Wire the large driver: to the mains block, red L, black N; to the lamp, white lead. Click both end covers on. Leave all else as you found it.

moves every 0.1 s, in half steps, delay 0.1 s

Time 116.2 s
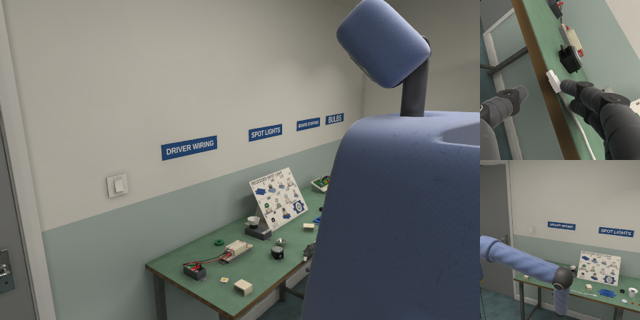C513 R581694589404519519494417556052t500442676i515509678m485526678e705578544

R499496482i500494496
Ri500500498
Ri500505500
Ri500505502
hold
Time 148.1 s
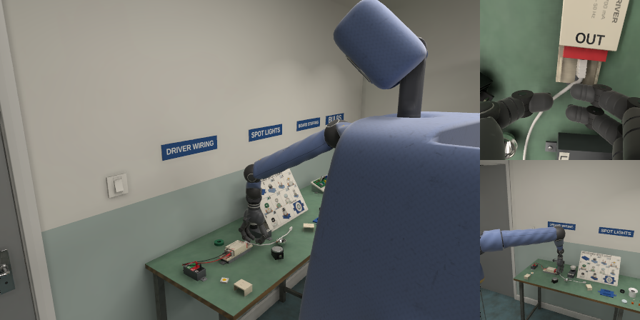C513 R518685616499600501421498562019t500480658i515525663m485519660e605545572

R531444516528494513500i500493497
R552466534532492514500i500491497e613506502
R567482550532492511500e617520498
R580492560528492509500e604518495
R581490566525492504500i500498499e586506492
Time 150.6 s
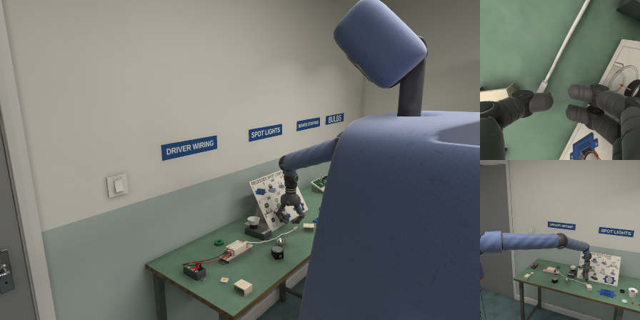C513 R571685668500600500408500538016t500480658i515519660m485519660e615557573

R499496494
hold
hold
R505504486500508500500
R510510477500518500500
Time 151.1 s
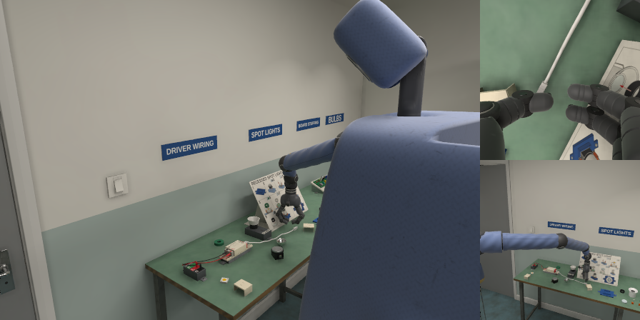C513 R571685667500600501408500538016t500480658i515519660m485519660e616557573

R512516471500524500500
R510518470500526500500
R510520473499522502500
R508518479499516502500
R502518487500510500500
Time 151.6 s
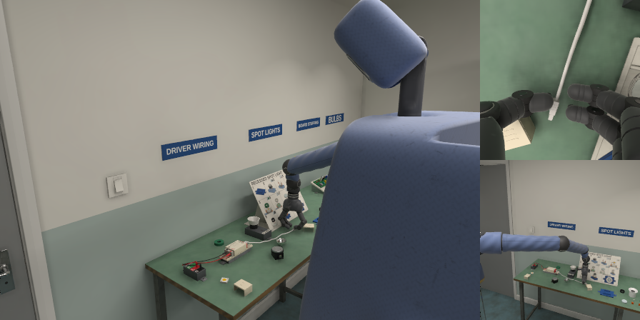C513 R573691661499600500418499557016t500480658i515519660m485519660e624560573

R500516493
R500508497
hold
R501498496
hold
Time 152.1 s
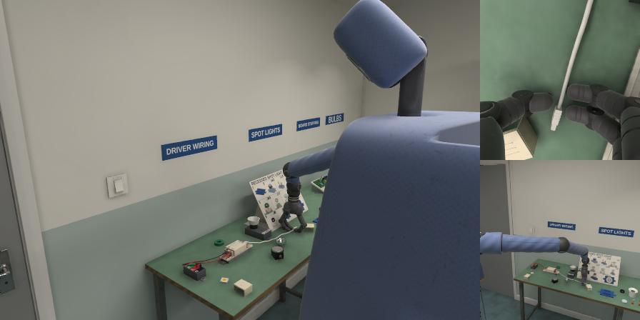C513 R573694660500600500419499559016t500480658i515518660m485519660e625562573

Rt500503500i500496500m500496500
Rt500504500i500495500m500495500
hold
Rt500504500i500495500m500495500
Ri500495500m500495500
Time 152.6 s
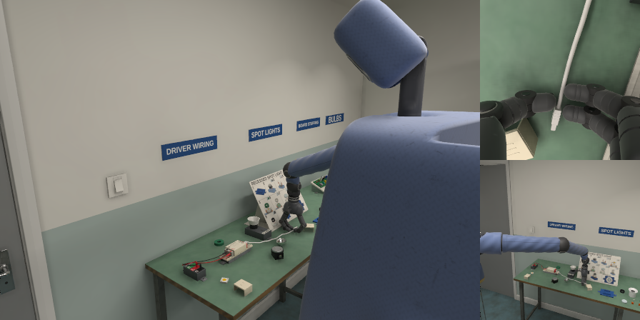C513 R573694660500600500419499559008t500483658i515514660m485515660e625562573

Rt500503500
Rt500503500i500495500m500495500
Rt500504500i500495500m500500501
Rt500504500i500495500m500501500
Rt500499500i500495500
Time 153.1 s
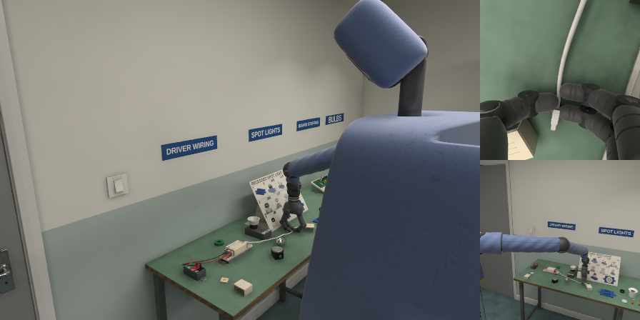C513 R573694660500600500419499559000t500487659i515508660m485510660e625562573

Rt500500499i500498500m500499500
Rt500508495i500494496m500492496
Rt500517490i500488492m500486492
Rt500522485i500483488m500482489
hold
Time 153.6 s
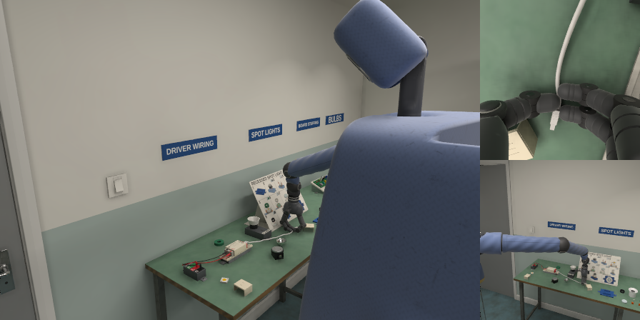C513 R573695660500600500419499559000t500489658i515506660m485509659e625562573

Rt500520486
Rt500519487i500484490m500485491
Rt500516490i500486492m500488493
Rt500516489m500487492
R501492496t500519486i500483489m500484490
R497464490504506505500t500520486i500482489
